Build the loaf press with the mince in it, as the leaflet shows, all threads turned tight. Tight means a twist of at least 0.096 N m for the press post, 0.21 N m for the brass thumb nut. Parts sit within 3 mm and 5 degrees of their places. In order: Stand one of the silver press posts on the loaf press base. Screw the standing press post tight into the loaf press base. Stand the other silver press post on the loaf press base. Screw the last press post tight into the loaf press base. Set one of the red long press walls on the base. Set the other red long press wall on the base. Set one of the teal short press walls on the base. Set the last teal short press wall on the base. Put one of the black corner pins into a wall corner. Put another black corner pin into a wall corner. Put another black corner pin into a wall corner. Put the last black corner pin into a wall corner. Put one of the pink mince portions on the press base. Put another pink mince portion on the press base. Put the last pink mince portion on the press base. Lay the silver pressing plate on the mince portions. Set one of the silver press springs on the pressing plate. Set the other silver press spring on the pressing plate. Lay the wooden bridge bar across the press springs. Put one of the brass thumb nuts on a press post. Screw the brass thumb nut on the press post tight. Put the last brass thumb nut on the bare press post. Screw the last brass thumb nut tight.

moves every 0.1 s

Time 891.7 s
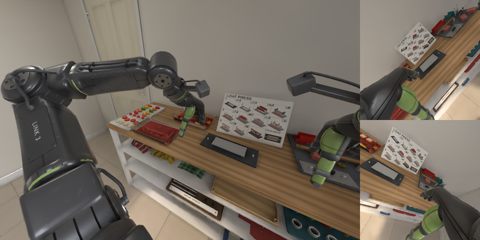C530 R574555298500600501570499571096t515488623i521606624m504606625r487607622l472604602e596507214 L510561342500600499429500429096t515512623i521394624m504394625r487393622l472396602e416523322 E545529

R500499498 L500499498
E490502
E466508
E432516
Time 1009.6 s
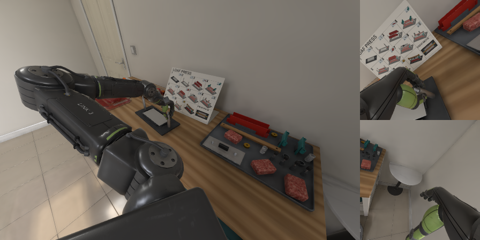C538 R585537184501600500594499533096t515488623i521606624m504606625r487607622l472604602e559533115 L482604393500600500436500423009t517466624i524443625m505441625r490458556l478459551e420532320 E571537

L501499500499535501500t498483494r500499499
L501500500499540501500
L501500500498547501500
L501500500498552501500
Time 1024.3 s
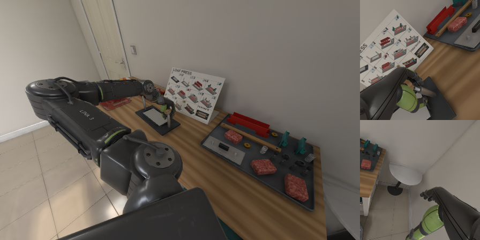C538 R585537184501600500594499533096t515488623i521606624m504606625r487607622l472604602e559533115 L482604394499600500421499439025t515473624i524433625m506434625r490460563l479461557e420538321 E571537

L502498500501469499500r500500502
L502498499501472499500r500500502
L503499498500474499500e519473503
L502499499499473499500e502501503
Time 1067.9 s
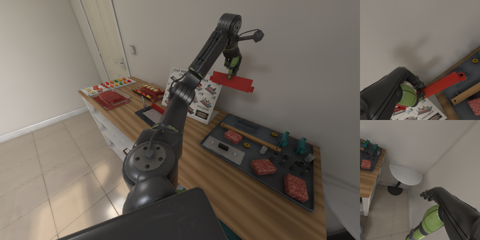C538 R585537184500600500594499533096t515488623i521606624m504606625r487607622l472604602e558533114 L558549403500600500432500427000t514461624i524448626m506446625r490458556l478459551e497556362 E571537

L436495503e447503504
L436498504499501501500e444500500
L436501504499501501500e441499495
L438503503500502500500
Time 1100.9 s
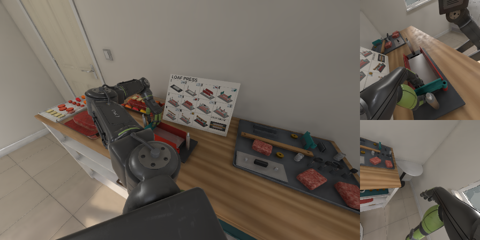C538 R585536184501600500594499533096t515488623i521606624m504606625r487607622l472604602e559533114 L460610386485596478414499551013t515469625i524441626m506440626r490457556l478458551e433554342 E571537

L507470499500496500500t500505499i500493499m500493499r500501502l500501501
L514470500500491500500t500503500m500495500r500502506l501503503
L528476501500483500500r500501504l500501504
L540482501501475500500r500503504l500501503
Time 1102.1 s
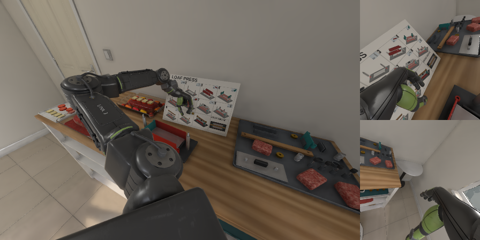C538 R585536184501600500594499533096t515488623i521606624m504606625r487607622l472604602e559533115 L509593388512597478415498448022t515472624i524434625m506435625r490460566l479461559e428542335 E571537

L547496500502471500500
L545496500502472500500
L543497499501474499500
L542497499501475499500
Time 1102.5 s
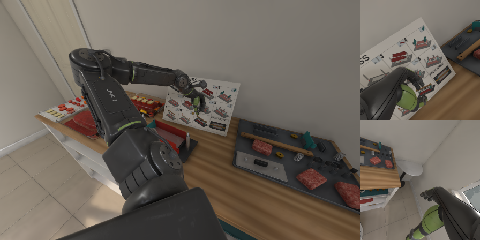C538 R585536184501600500594499533096t515488623i521606624m504606625r487607622l472604602e559533115 L527592388518597485442499418022t515472624i524434625m506435625r490460566l479461559e439526338 E571537

L539497499501477499500
L535498499501479499500
L527499499500483499500
L514499500500491499500
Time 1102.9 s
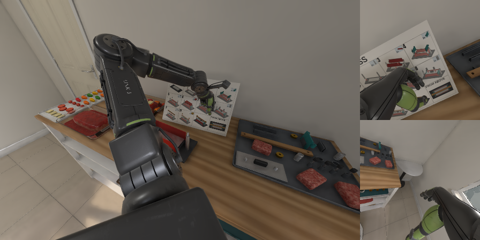C538 R585536184501600500594499533096t515488623i521606624m504606625r487607622l472604602e558533115 L540591388521597491466499406022t515472624i524434625m506435625r490460566l479461559e453519344 E571537

hold
hold
hold
hold
hold
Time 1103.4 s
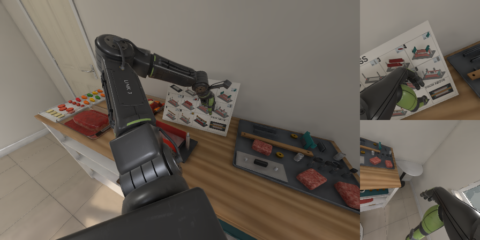C538 R585536184501600500594499533096t515488623i521606624m504606625r487607622l472604602e559533115 L540591388522597492467499406022t515472624i524434625m506435625r490460566l479461559e454519344 E571537

L500499501
L499499501
hold
hold
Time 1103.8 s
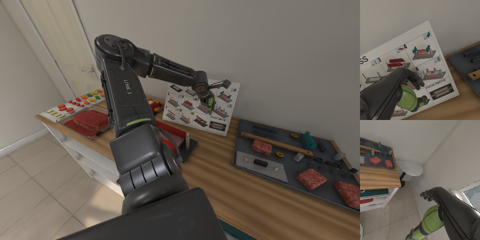C538 R585536184501600500594499533096t515488623i521606624m504606625r487607622l472604602e559533115 L540591389522597492467499406022t515472624i524434625m506435625r490460566l479461559e453519344 E571537

hold
B501499500
B504495502
B508489504
B514482507
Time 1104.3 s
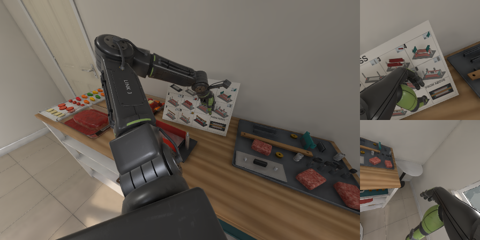C538 R585536184501600500594499533096t515488623i521606624m504606625r487607622l472604602e560533114 L540591388522597491467499406022t515472624i524434625m506435625r490460566l479461559e455519343 E571537

B519475510
B524469512
B528464514
B533459515
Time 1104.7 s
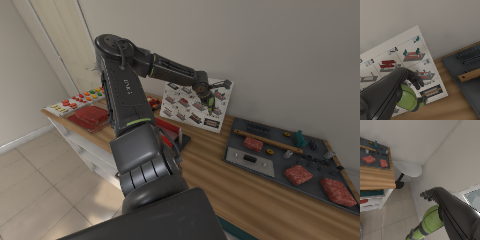C538 R585536184501600500594499533096t515488623i521606624m504606625r487607622l472604602e559533114 L540591388522597492467499406022t515472624i524434625m506435625r490460566l479461559e454519344 E571537

L501500500 B536455517
B539452519
B541449520
B543446521
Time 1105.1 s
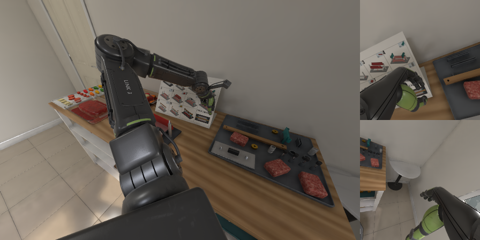C538 R585536184501600500594499533096t515488623i521606624m504606625r487607622l472604602e563533113 L540591388522597492467499406022t515472624i524434625m506435625r490460566l479461559e456519342 E571537

B544445522
B544445522
B544445522
B543447521
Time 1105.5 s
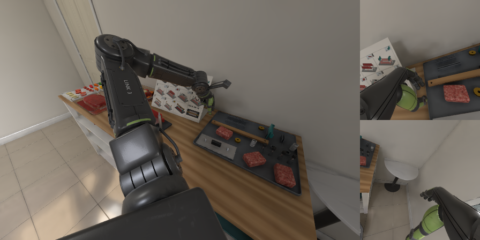C538 R585536184501600500594499533096t515488623i521606624m504606625r487607622l472604602e559533115 L540591389522597492467499406022t515472624i524434625m506435625r490460566l479461559e453519344 E571537

B541448520
B540450519
B537454518
B534458516
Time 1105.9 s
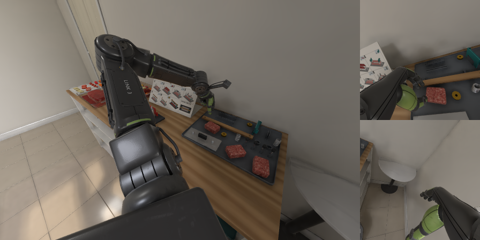C538 R585536184500600500594499533096t515488623i521606624m504606625r487607622l472604602e558533115 L540591389522597492467500406022t515472624i524434625m506435625r490460566l479461559e453519345 E571537

B529462515
B525468513
B521474510
B516480507
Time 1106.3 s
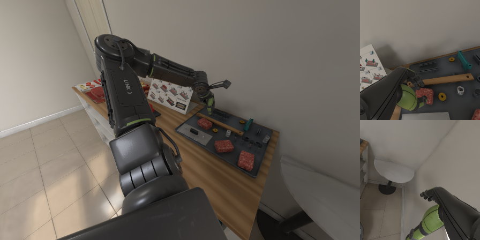C538 R585537184500600501594500533096t515488623i521606624m504606625r487607622l472604602e558533116 L540591389521597492467500406022t515472624i524434625m506435625r490460566l479461559e453519345 E571537

B511485505
B506492503
hold
hold
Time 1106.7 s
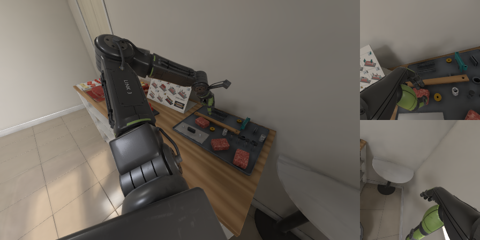C538 R585537184500600500594500533096t515488623i521606624m504606625r487607622l472604602e558533115 L540591389521597492467500406022t515472624i524434625m506435625r490460566l479461559e452519345 E571537

hold
hold
hold
hold
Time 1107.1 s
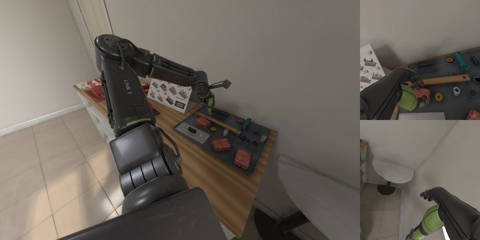C538 R585536184501600500594499533096t515488623i521606624m504606625r487607622l472604602e559533115 L540591389522597492467499406022t515472624i524434625m506435625r490460566l479461559e454519344 E571537

Le496507502
Le491519507
Le488527509
Le489529509
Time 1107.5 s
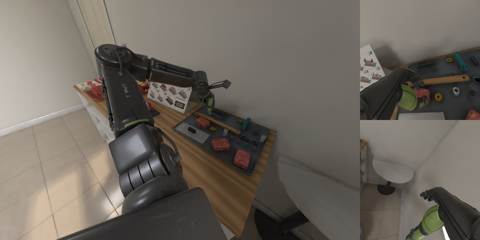C538 R585536184501600500594499533096t515488623i521606624m504606625r487607622l472604602e559533115 L540591389522597492467499406022t515472624i524434625m506435625r490460566l479461559e450526346 E571537

L500500500e491528508
Le493526507
Le495526507
Le497524506
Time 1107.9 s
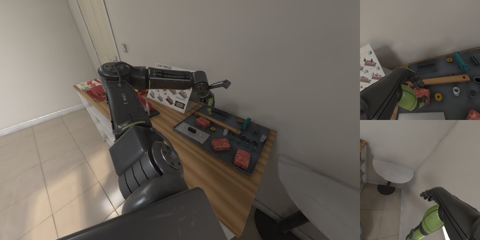C538 R585536184501600500594499533096t515488623i521606624m504606625r487607622l472604602e559533115 L540591389522597492467499406022t515472624i524434625m506435625r490460566l479461559e447538349 E571537

Le498522505
L500500500500499500500e498521504
Le500520504
L501500499e500516503
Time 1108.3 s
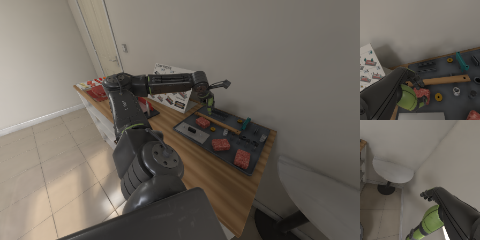C538 R585536184501600500594499533096t515488623i521606624m504606625r487607622l472604602e559533115 L540591389522597492467499406022t515472624i524434625m506435625r490460566l479461559e446547351 E571537

Le501516503
Le502515503
Le501512502
L500500499e501513502
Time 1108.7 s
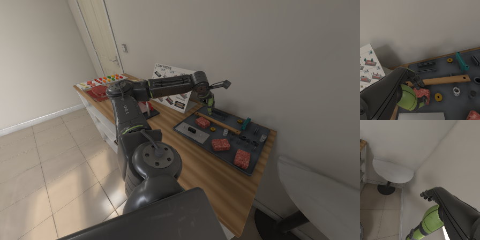C538 R585536184501600500594499533096t515488623i521606624m504606625r487607622l472604602e559533115 L540591389522597492467500406022t515472624i524434625m506435625r490460566l479461559e446553352 E571537

Le501514502
Le502512502
Le501510502
Re500500500 Le502510501
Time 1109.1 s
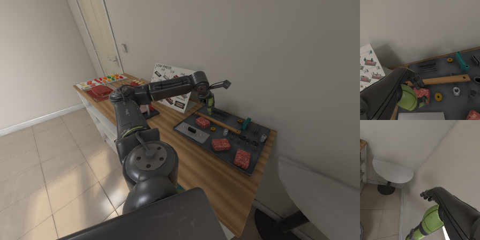C538 R585536184501600500594499533096t515488623i521606624m504606625r487607622l472604602e559533115 L540591389522597492467500406022t515472624i524434625m506435625r490460566l479461559e447558353 E571537

Re501500500 Le502511501
Le504510501
Le503510501
Re500501500 Le503511501
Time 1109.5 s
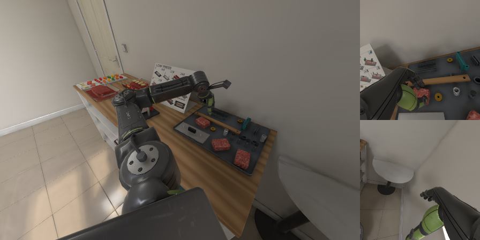C538 R585536184501600500594499533096t515488623i521606624m504606625r487607622l472604602e559533115 L540591389522597492467500406022t515472624i524434625m506435625r490460566l479461559e448562353 E571537

Le502511500
L502499499500499500500e504509501
L512503499500493500500e512500506
L524505498500486500500
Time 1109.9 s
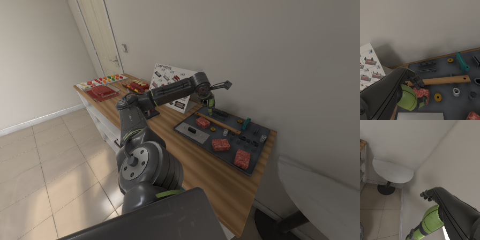C538 R585536184501600500594499533096t515488623i521606624m504606625r487607622l472604602e559533115 L542592389522597493471500404022t515472624i524434625m506435625r490460566l479461559e451566354 E571537

L537507498500479501500
L545509498500473501500
L550510498501470501500
L550510498501469501500
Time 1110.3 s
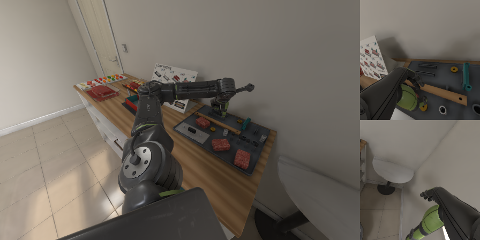C538 R585536184501600500594499533096t515488623i521606624m504606625r487607622l472604602e559533115 L559596389522598501508499400022t515472624i524434625m506435625r490460566l479461559e474555362 E571537

L550510498501469501500
L549509498501470500500
L547508498500471500500e579492482
L545508498500472500500e577497474
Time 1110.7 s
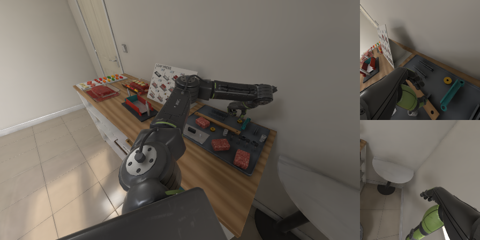C538 R585536184501600500594499533096t515488623i521606624m504606625r487607622l472604602e559533115 L580601389517598510551500414022t515472624i524434625m506435625r490460566l479461559e508549359 E571537

L540506498501475500500
L533505498501480500500
L520502499501487500500
L506500500
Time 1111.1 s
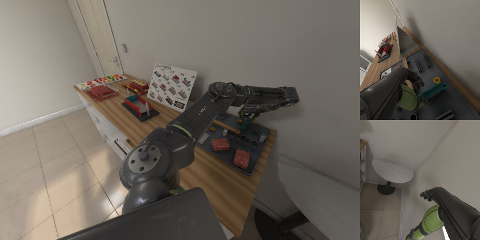C538 R584536184500600500594500533096t515488623i521606624m504606625r487607622l472604602e558533115 L594603388512598515574501433022t515472624i524434625m506435625r490460566l479461559e532551347 E571537

L498498501500499499500
hold
hold
hold
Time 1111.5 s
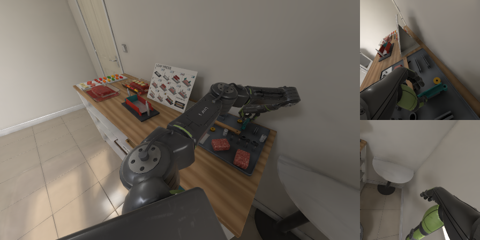C538 R584536184501600500594499533096t515488623i521606624m504606625r487607622l472604602e559533115 L594603388513598515575500434022t515472624i524434625m506435625r490460566l479461559e533551346 E571537

hold
L499499500
hold
hold
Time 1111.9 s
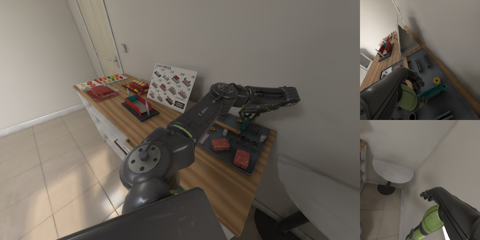C538 R584536184500600500594500533096t515488623i521606624m504606625r487607622l472604602e558533115 L594603388513598515575500434022t515472624i524434625m506435625r490460566l479461559e533551346 E571537

hold
hold
L498509500
L497520501t500495500i500503501m500505500
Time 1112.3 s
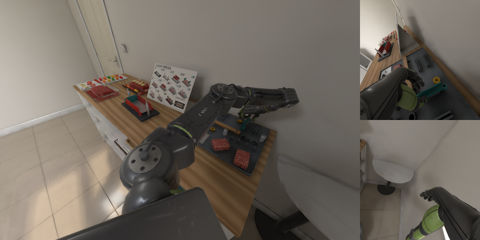C538 R585536184500600500594499533096t515488623i521606624m504606625r487607622l472604602e558533115 L594606388513598515575500434022t515471624i524434625m506435625r490460566l479461559e533552347 E571537

L497524501
L498520500t500495500i500505500m500506500
L499511500t500495500i500507500m500506500
Lt499500500i500506500m500501500
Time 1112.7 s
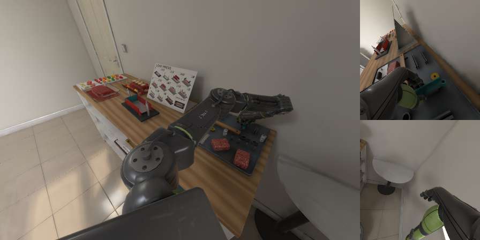C538 R584536184500600500594499533096t515488623i521606624m504606625r487607622l472604602e558533115 L594613389513598515575500434012t515467625i524440626m506441626r490460566l479461559e533556347 E571537

Li500506500
Lt500492498i499503499m500504498
Lt501484495i498505497m500508497r500500497l500499498
L499500499t502479493i498507496m499509496l501500497
